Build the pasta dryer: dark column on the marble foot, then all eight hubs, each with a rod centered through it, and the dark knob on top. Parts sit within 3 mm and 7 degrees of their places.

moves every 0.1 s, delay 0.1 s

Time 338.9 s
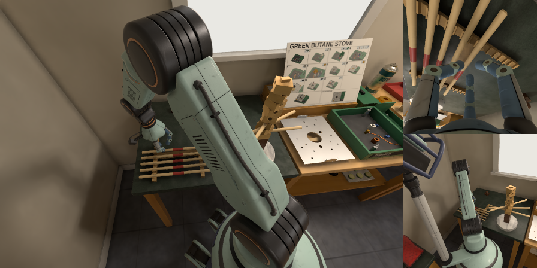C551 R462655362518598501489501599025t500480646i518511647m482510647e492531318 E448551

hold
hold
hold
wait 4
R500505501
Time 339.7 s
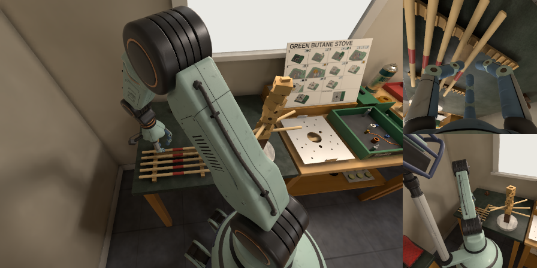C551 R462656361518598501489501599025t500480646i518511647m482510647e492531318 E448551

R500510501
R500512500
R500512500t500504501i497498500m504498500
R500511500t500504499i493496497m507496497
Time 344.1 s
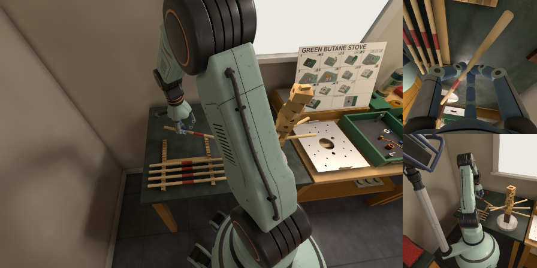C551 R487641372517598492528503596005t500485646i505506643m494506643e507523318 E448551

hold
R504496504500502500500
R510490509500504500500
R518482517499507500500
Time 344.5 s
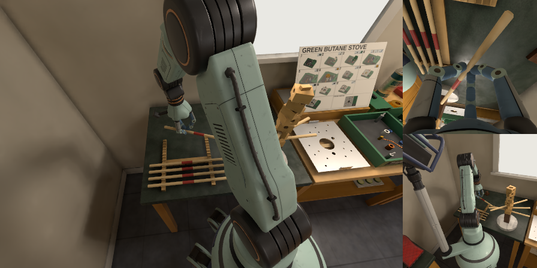C551 R488641373517598492529503596005t500485646i505506643m494506643e507523319 E448551

R525476523499510500500
R530473527499512500500
R532470529500512500500
R532470529500512500500
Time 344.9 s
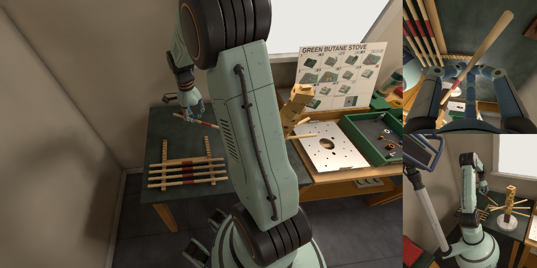C551 R498631382515598489542504590005t500485646i505506643m494506643e513522320 E448551

R532469529499513500500
R532469529499513500500
R532470530499513500500
R532470529499513500500
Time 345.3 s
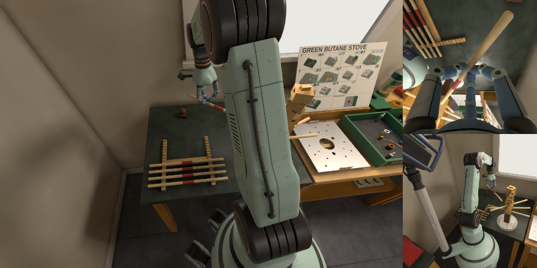C551 R512617395511598485559505581005t500485646i505506643m494506643e519523325 E448551

R533469529500513500500
R533470529500513500500
R533471529499513500500
R536473528499514500500
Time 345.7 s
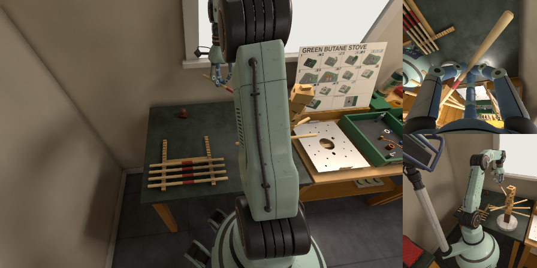C551 R526604408507598483573507568005t500485646i505506643m494506643e526528333 E448551

R539477525500516500500
R541482520500518500500
R540488514499518501500
R540495509499518501500
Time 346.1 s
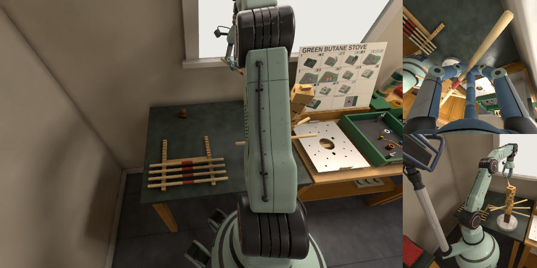C551 R542593418502598481587508548005t500485646i505506643m494506643e535537344 E448551

R538501505500518501500
R537505500500518500500
R537509497500518500500
R537511495500518501500
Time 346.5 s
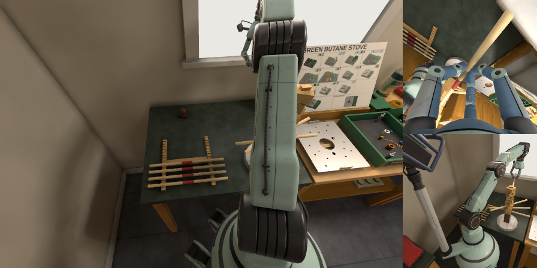C551 R559592421495598480597509522005t500485646i505506643m494506643e546544349 E448551

R537512494500518501500
R537512493500518501500
R536512493500517501500
R532511494500515501500
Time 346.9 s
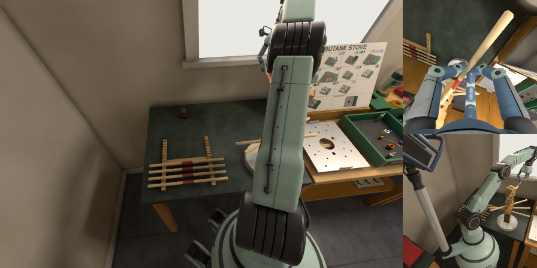C551 R575598418488598483599511495005t500485646i505506643m494506643e555544347 E448551

R527509496500513500500
R519506497500510500500
R512504498501506500500
R506501499
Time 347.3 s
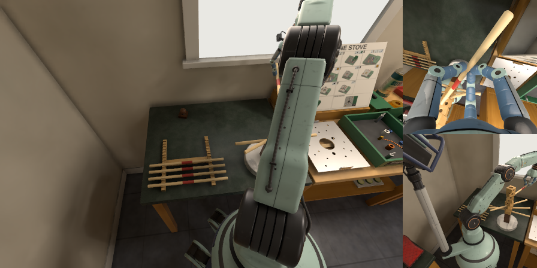C551 R587602416484598485596512475005t500485646i505506643m494506643e562545346 E448551

R502500499500501500500
R500500500
hold
hold
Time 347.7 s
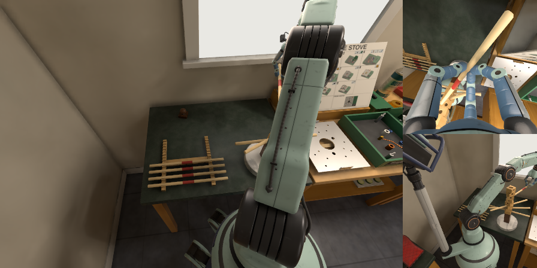C551 R588602416483598486595512472005t500485646i505506643m494506643e563545346 E448551

hold
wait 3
R505501495
R509503491501500500500
R509503488502500499500
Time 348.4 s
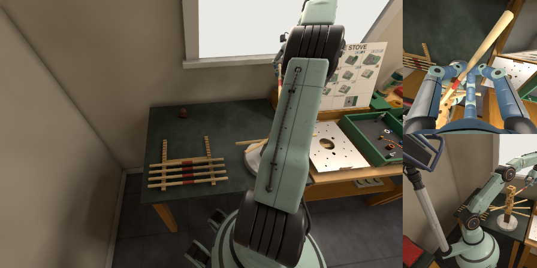C551 R589602415484598486595512472005t500485646i505506643m494506643e563544345 E448551

R506502486
R503501488
R500500492
R499499495
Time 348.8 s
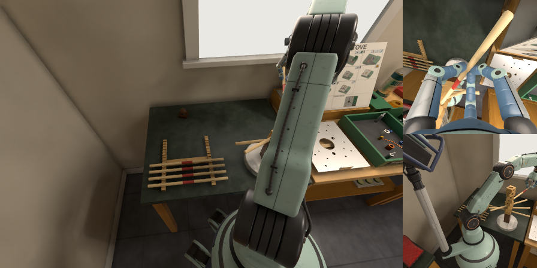C551 R592603410484598488595512473005t500485646i505506643m494506643e562537340 E448551

R498499496
R498500495
R498500494
R498500492
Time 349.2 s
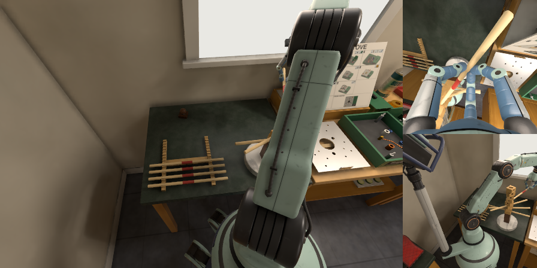C551 R591603408484598488595512473005t500485646i505506643m494506643e561535339 E448551

R498500491
R498500494
hold
hold
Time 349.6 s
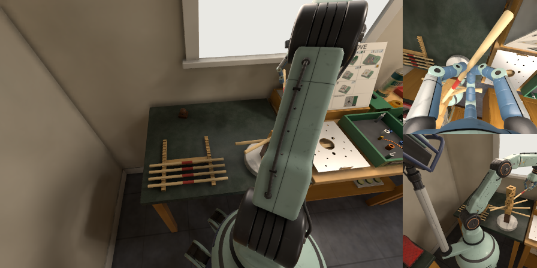C551 R590603405484598488595512473005t500485646i505506643m494506643e559532336 E448551

hold
hold
hold
R499500494
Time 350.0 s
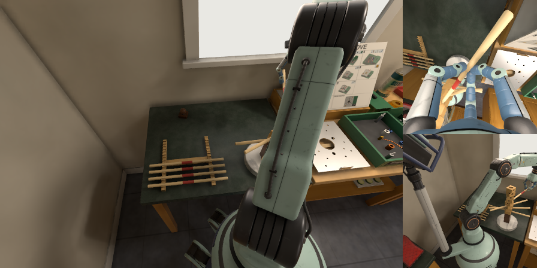C551 R590603405484598488595512473005t500485646i505506643m494506643e559532336 E448551

R497500488
R495499481
R494500477
R494500477
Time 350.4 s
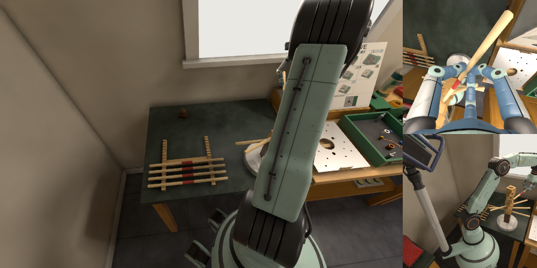C551 R589603400484598488595512473005t500485646i505506643m494506643e557528332 E448551

R494500477
R493499477
R493499477
R493500476
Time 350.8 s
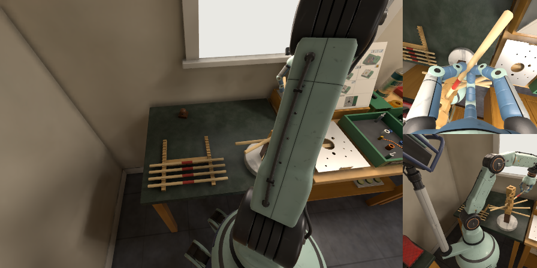C551 R586603390484598488595512473005t500485646i505506643m494506643e553522325 E448551

R494500477
R494500477
R494500478
R495500481
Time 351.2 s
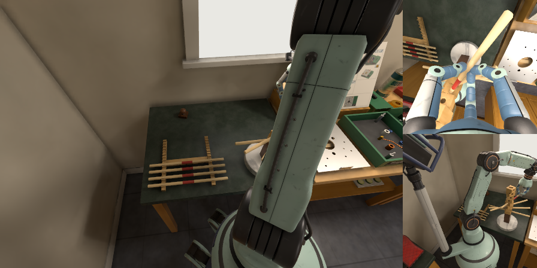C551 R583604378484598488595512473005t500485646i505506643m494506643e547515315 E448551

R497500486
R498500493
hold
hold
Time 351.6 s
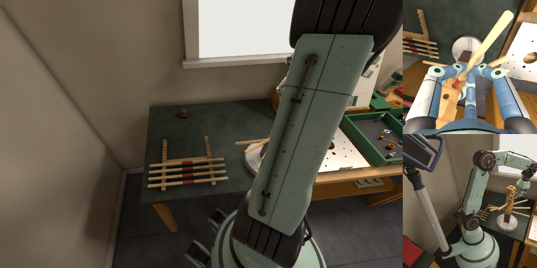C551 R582604373484598488595512473005t500485646i505506643m494506643e546514313 E448551

hold
hold
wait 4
R499500496
R497500491
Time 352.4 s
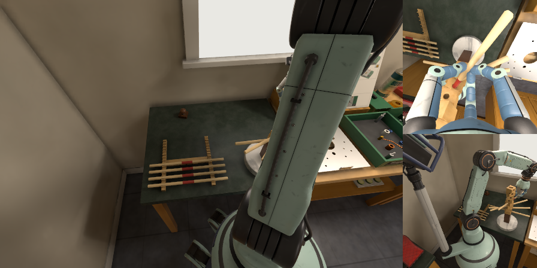C551 R582604373484598488595512473005t500485646i505506643m494506643e546514313 E448551

R496499488
R496499489
R497500490
R498500490
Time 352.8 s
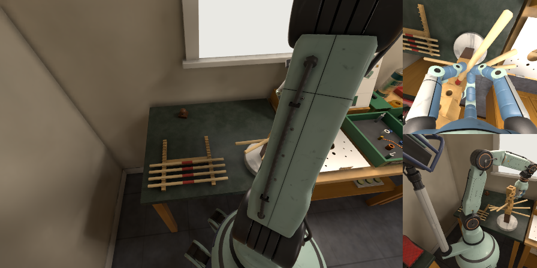C551 R580604368484598488595512473005t500485646i505506643m494506643e544512309 E448551

R498500490
R498500492
R499500496
hold
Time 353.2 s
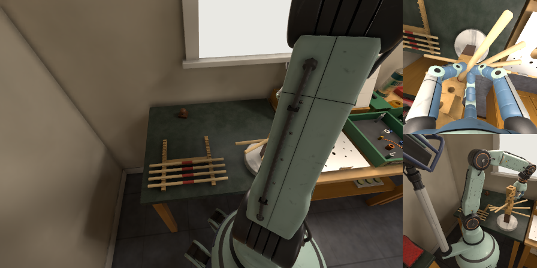C551 R579604365484598488595512473005t500485646i505506643m494506643e542511306 E448551

R500500500
hold
Rt500512494i490492493m510492493
Rt500504498i496497498m504497498
Rt500499500i501500500m499501500
Rt500497500i503501500m497502500
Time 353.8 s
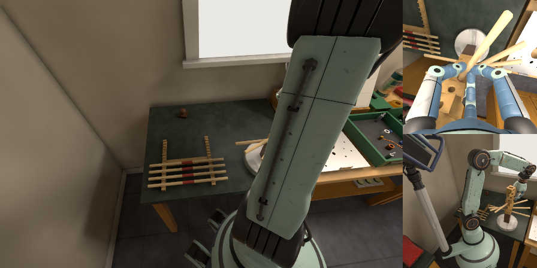C551 R579604364484598488595512473007t500484646i506507644m494506644e542511306 E448551

Rt500497500i503502500m497502500
hold
Ri501501500
Ri504501501m496501501
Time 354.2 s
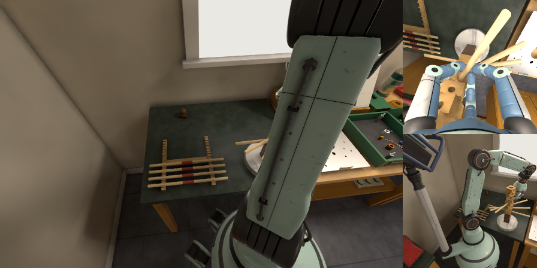C551 R579604364484598488595512473013t500481646i509509644m491508643e542511306 E448551

Rt500499500i506501502m494502502
Ri507501502m494502502
Ri506501502m495501502
hold
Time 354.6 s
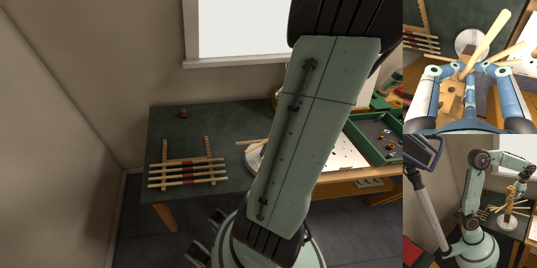C551 R579604364484598488595512473020t500480646i515509645m485510645e542511306 E448551

Rt500499501m498500501
R500499500
R501493502
R503486505m499500500
R505480512500499500500
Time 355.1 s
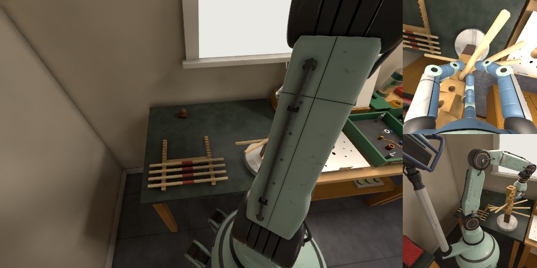C551 R579602365484598488595512473024t500479647i517510646m483510646e542511306 E448551

R506478518500498500500
R499484519500496500500
R490492517500492500500
R480497517500487499500
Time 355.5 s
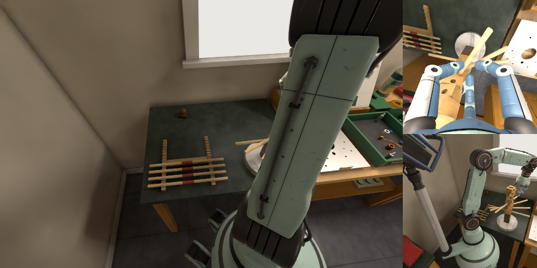C551 R581594371485598488596512476024t500479647i517510646m482510646e544512309 E448551

R472501517500484499500
R467506513500482499500
R466510507500481499500
R464516499500481499500
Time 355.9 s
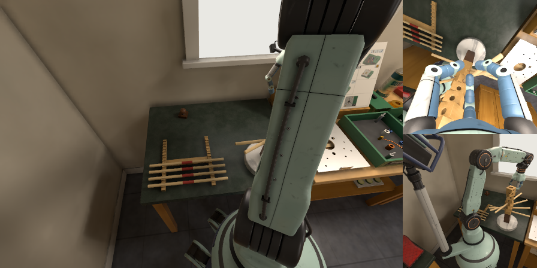C551 R570595378490598484599510498024t500479647i517510646m482510646e540513311 E448551

R463521492500481499500
R461523487500481499500
R462523486500482500500
R462524486500482500500
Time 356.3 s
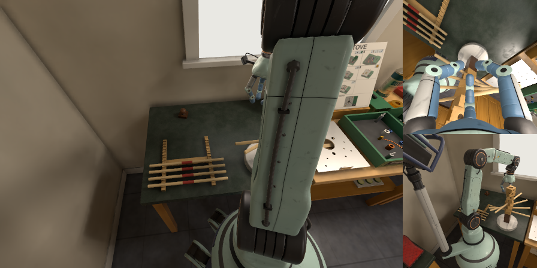C551 R552604374498598482595508531024t500479647i517510646m482510646e532511307 E448551

R462525486501481499500
R461525486501481499500
R462524486500481500500
R462524486500481500500
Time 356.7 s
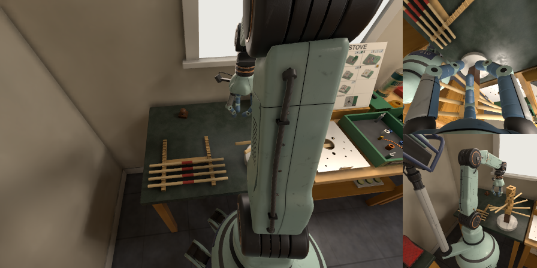C551 R537614369504598482584506553024t500479647i517510646m482510646e528511304 E448551

R462524486501482500500
R461524485501481500500
R462524486501481500500
R461525486501481500500
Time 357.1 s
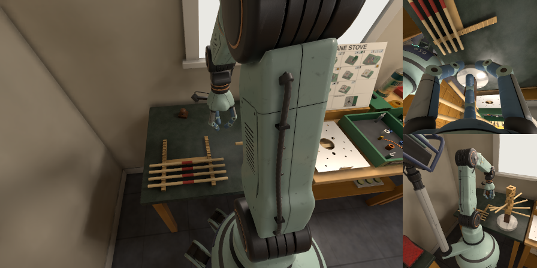C551 R519626362511598485563505578024t500479647i517510646m482510646e522511303 E448551

R462525485501482500500
R462524485501482500500
R462524485501481500500
R463524485501481500500
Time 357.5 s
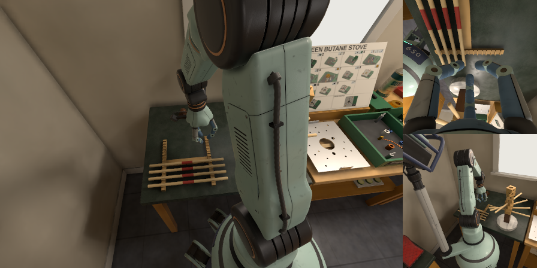C551 R502637356516598491538503593024t500479647i517510646m482510646e515514305 E448551

R463524486501482501500
R462524486501482501500
R462525485501481501500
R465522486501483500500
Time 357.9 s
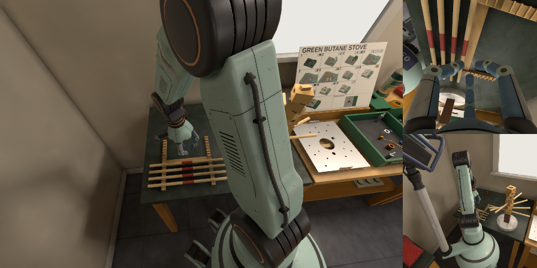C551 R488646350518598496514501599024t500479647i517510646m482510646e508517308 E448551

R470519488500485500500
R479514492500489501500
R487509495500494501500
R495503498500497501500
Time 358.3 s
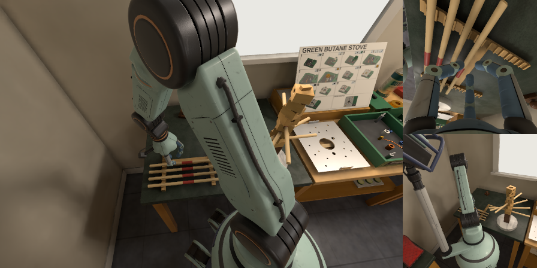C551 R475655345519598501491501600024t500479647i517510646m482510646e499522309 E448551

R499501499
hold
R500500500
hold
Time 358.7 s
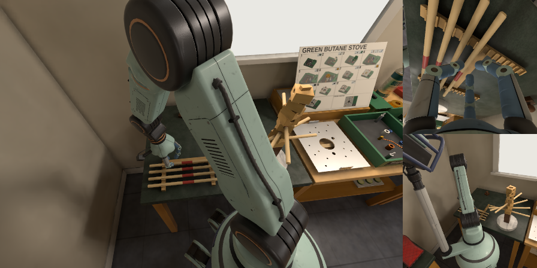C551 R474656344518598501489501599024t500479647i517510646m482510646e498523309 E448551

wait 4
R500505500
R500509501
R500512501
R500513500t500504499i497498500m503499500
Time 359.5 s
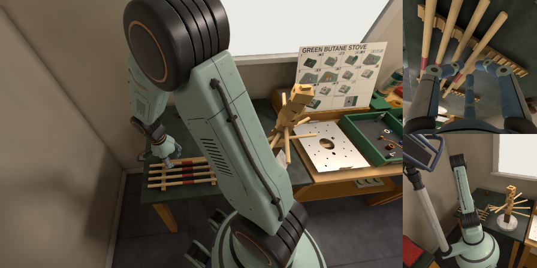C551 R474658345518598501489501599024t500479647i517510646m482510646e497524310 E448551

R500510499t500506498i495497498m506497498
R500507500t500503500i498499500m503499500
Rt500505498i493496497m506496497
Rt500510496i488492494m511493494
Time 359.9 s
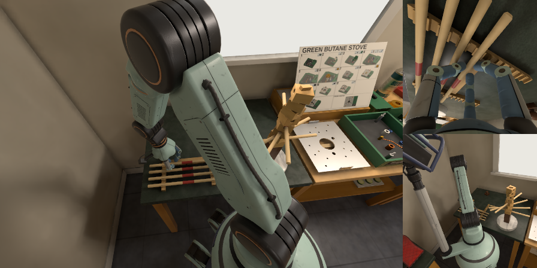C551 R474662345518598501489501599017t500483646i514509646m486508646e495526313 E448551

R500501500t500515492i483489489m517490489
Rt500516491i485489490m514491491
Rt500518490i491489493m511490492
Rm513490491
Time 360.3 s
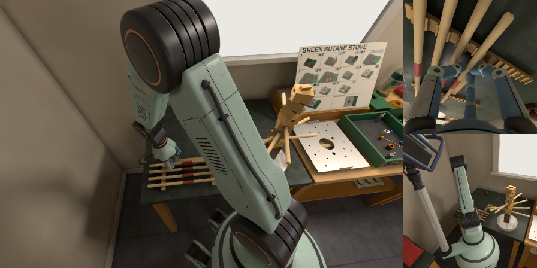C551 R474663345518598501489501599005t500485645i505506642m493506642e494526313 E448551

Rt500518491
Ri493488494
hold
R500499500
R500494500
R500488500t499518490i493486493
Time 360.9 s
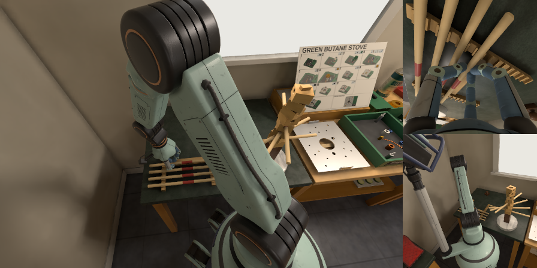C551 R474662345518598501489501599005t500486645i505506643m494507643e495526312 E448551

R501479501500501500500t500516491i487490490
R502473503
R505474511500504500500
R510479521499509499500
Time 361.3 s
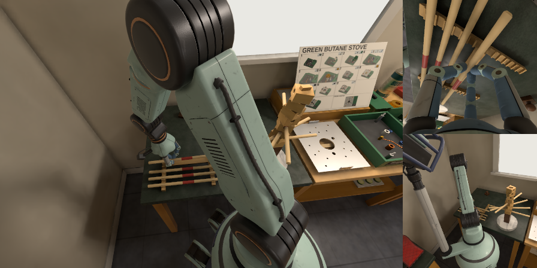C551 R474652346517599501490500600005t500486645i505507642m494507643e501521308 E448551

R516480532498513499500
R520479540497516500500
R523478543497517500500
R523478543498517500500
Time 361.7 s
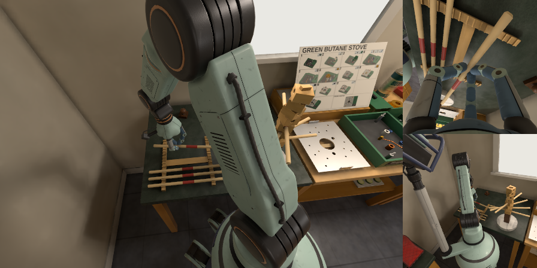C551 R481643360517598494511504599005t500486645i505507642m494507643e506521313 E448551

R522478543498517500500
R523478544498518500500
R525478543498518500500
R526479540497517500500
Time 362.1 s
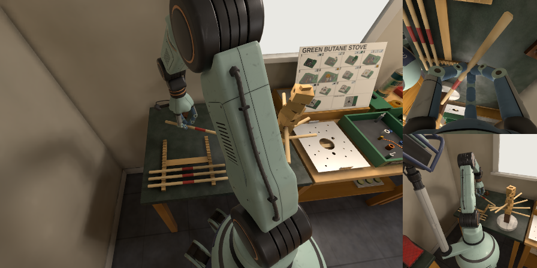C551 R491633379513598486538508592005t500486645i505507642m494507643e511524322 E448551

R528478537498517501500
R531477535498518501500
R535478531498518501500
R537479527498518501500
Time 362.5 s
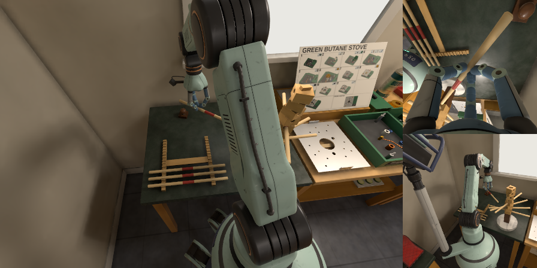C551 R502624393508598480558512581005t500486645i505507642m494507643e516527329 E448551

R539478523498518502500
R542478520498518502500
R546477518499518502500
R547478515499517502500
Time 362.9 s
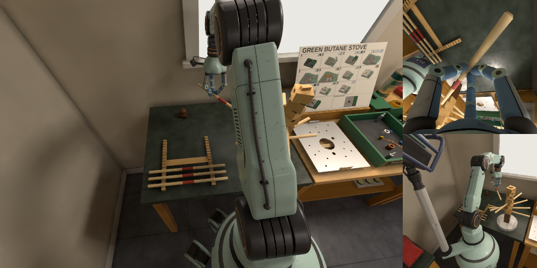C551 R522613405497597476579517558005t500486645i505507642m494507643e528531337 E448551

R547478513498517502500
R548478513498517502500
R548478513499517502500
R546479512499517502500
